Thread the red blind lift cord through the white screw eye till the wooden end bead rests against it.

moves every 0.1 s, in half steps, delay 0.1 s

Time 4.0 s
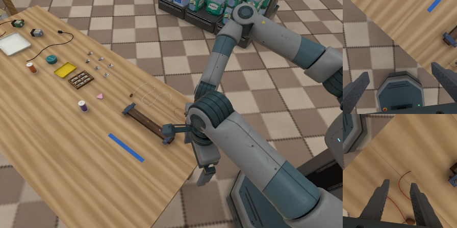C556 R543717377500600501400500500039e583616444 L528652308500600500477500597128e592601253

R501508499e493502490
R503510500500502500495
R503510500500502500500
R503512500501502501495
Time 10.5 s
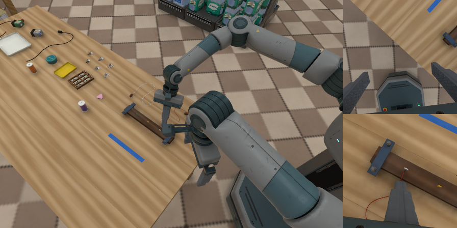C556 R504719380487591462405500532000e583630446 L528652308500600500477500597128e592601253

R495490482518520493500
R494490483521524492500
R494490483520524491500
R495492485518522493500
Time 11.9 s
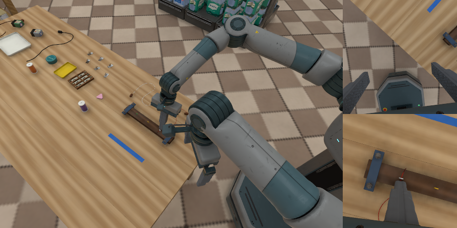C556 R501717376488597481414499550001e576623435 L528652308500600500477500597128e592601253

R503498497
hold
hold
hold
R497498489507500496500
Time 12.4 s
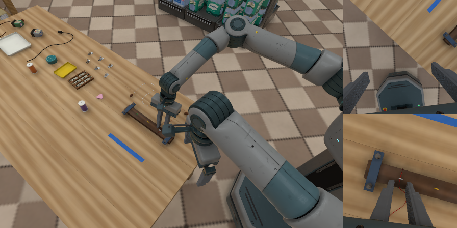C556 R501717376488597480414499550024e576623435 L528652308500600500477500597128e592601253

R491500478513500490500
R488500469517500488500
R487500468515500490496
R488500472513500493500
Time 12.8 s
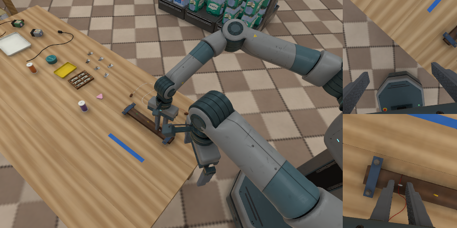C556 R499718372493599487414501550024e572623428 L528652308500600500477500597128e592601253

R491500478510500496500
R495500485
R500500492
hold
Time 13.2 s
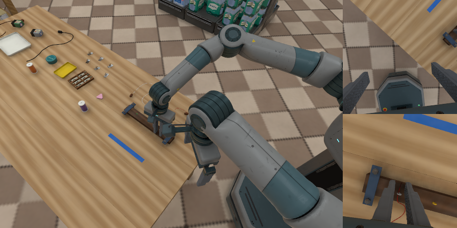C556 R498718369496600492414501550020e568623419 L528652308500600500477500597128e592601254

R503500497500500500480
hold
hold
hold
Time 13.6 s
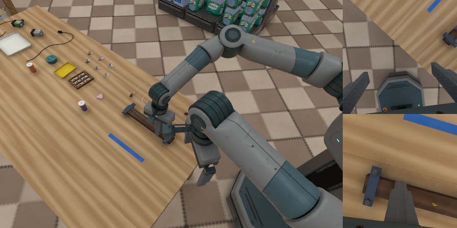C556 R498718369496600492414500550000e568623419 L528652308500600500477500597128e592601253

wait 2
R490488485490504507500
R477476469482506516500e507498515
R462460458474510525500e510492524
R457446453471510527500
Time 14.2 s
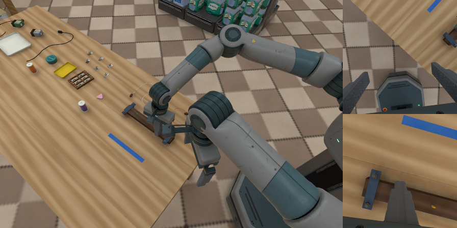C556 R496717367492599488414500552000e568623420 L528652308500600500477500597128e592601253

R457436453469510526500
R458428454469510526500
R455414454468510528500
R452400454467510529500
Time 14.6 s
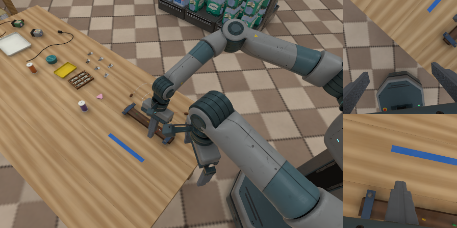C556 R488707359476593473418496557000e571620425 L528652308500600500477500597128e592601254

R451386453465510530500
R451378450464512532500
R449374449464512532500e510486515
R449374449464512532500e507482507
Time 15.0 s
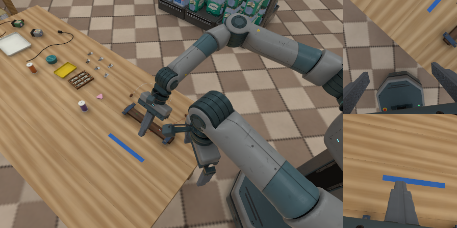C556 R479690351459581458423494563000e574618430 L528652308500600500477500597128e592601254

R451372450464512532500e503486503
R452372451465512530500e500490497
R452370451468510530500e495484487
R454366450469510529500
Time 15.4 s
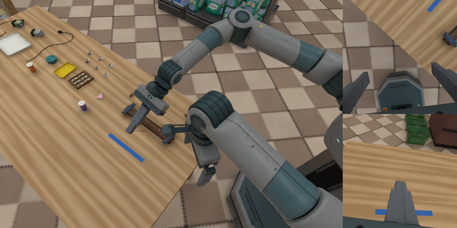C556 R470669343442562447429494570000e575614432 L528652308500600500477500597128e592601253

R455366449471510527500
R457364450469510526500
R457364450469510526500
R458368451471510527500
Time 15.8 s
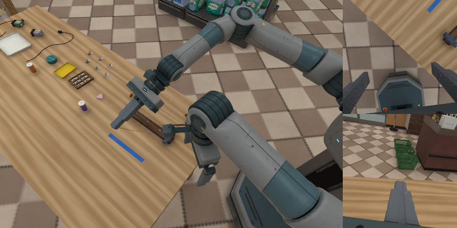C556 R461646335431542441434496575000e574610429 L528652308500600500477500597128e592602254

R459378456474508525500
R464390457478506520500e476512455
R465402461485504513500e480484445
R468412461e484452432
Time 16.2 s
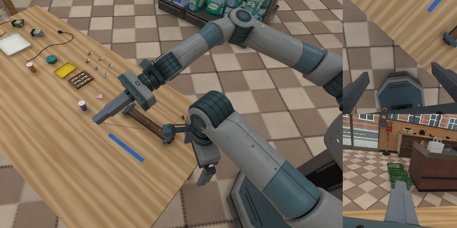C556 R454625327423522440438500579000e571610423 L528652308500600500477500597128e592601254

R471420464e487444430
R474428467500502503500
R478442474
R483454478
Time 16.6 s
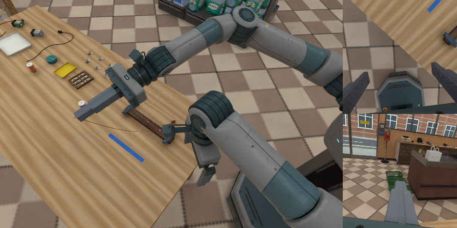C556 R448612321422518440439500579000e569602413 L528652308500600500477500597128e592601253

R487464482
R488466483
R491466480
R491466480
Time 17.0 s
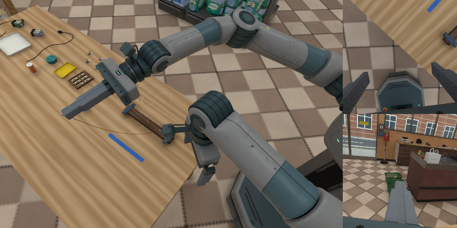C556 R444605318422518440439500579000e568601406 L528652308500600500477500597128e592601254

R491468483
R493470485
R496478490
hold
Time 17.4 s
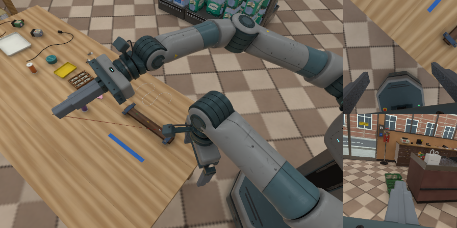C556 R442600315422518440439500579000e566602401 L528652308500600500477500597128e592601253

hold
hold
hold
hold
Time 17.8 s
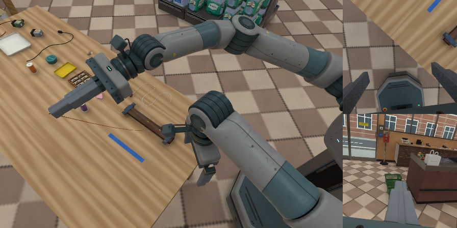C556 R441598315422518440439500579000e566602399 L528652308500600500477500597128e592601254

R508496497
hold
hold
R508498497
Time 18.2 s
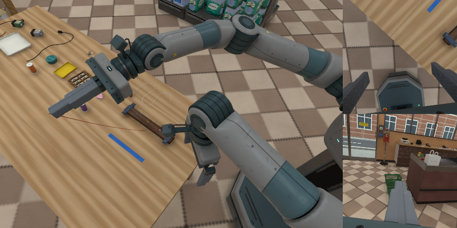C556 R441598315422518440439500579000e566601399 L528652308500600500477500597128e592601254

hold
hold
hold
hold
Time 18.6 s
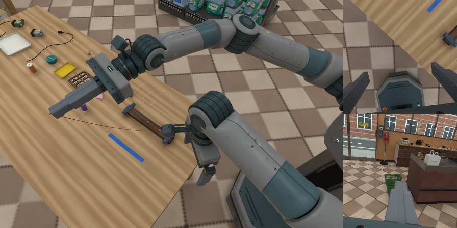C556 R442598315422518440439500579000e566601400 L528652308500600500477500597128e592601254

R504494496
R503490494
R501488493
R501488493
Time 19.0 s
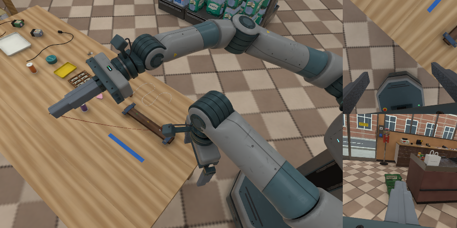C556 R441598314422518440439500579000e566601399 L528652308500600500477500597128e592601254

R500488494
R501488493
R501486493
R501486493
